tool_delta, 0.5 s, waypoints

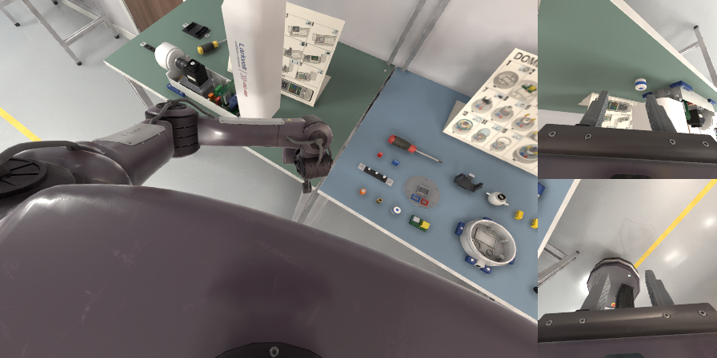R 524 553 -190, 0 100 0, 18 0 -98, 50. L 82 638 397, -10 72 68, -99 -9 -6, 53. Base. Head 20 66. Camera 1607, 0 91 41, 100 0 0

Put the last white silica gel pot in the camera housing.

R500500500 L455534643474485463500 B500500500
